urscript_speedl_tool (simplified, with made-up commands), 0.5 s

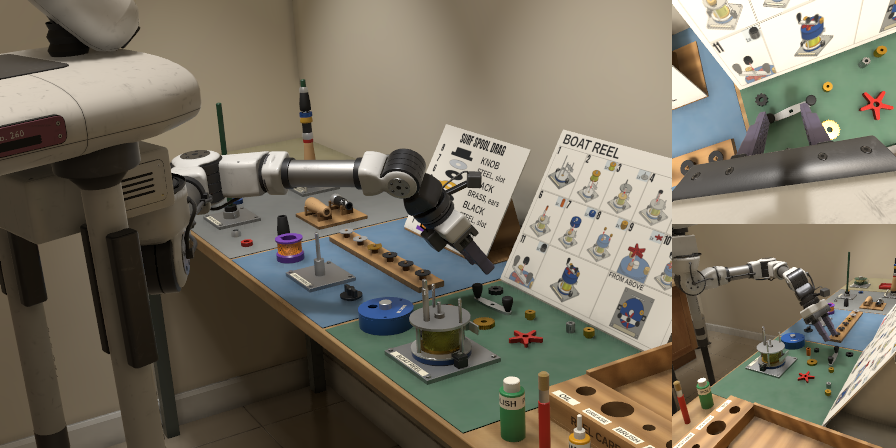R 198 656 1726, 56 81 20, 33 0 -94, 45. Camera 744, -2 31 95, 100 8 0

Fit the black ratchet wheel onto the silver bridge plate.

speedl(in_tool([0.016, -0.080, 0.138, 0.27, 0.00, -0.37]), a=5)
rq_move(151)
